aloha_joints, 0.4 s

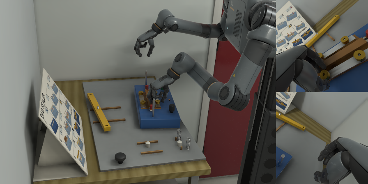R joints -12 43 -4 129 26 -71 26, 479 -330 209, 0 -1 -100, 100 0 0, 27, tips 17 25 123, 25 68 124, 6 69 124, -13 40 66. L joints 20 21 -71 105 -11 -87 86, 426 -27 92, -1 -1 -100, -99 -14 1, 27, tips 17 -25 123, 25 -68 124, 6 -68 124, -13 -40 66. Torso joints 851. Base. Camera 591 1430 840, -4 -90 -44, -100 3 3
[0.343, 0.364, -1.237, 1.836, -0.197, -1.523, 1.497, 0.28, 0.017, -0.025, 0.123, 0.025, -0.068, 0.124, 0.006, -0.068, 0.124, -0.013, -0.040, 0.066, -0.204, 0.743, -0.078, 2.246, 0.451, -1.246, 0.460, 0.28, 0.017, 0.025, 0.123, 0.025, 0.068, 0.124, 0.006, 0.069, 0.124, -0.013, 0.040, 0.066, 0.851, 0.000, 0.000, 0.000]

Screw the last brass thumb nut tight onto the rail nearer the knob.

[0.309, 0.063, -1.140, 1.571, -0.295, -1.898, 1.940, 0.29, 0.017, -0.025, 0.123, 0.025, -0.069, 0.125, 0.006, -0.068, 0.124, -0.013, -0.040, 0.066, -0.204, 0.742, -0.081, 2.247, 0.447, -1.247, 0.462, 0.28, 0.017, 0.025, 0.123, 0.025, 0.069, 0.124, 0.006, 0.069, 0.124, -0.013, 0.040, 0.066, 0.851, 0.000, 0.000, 0.000]
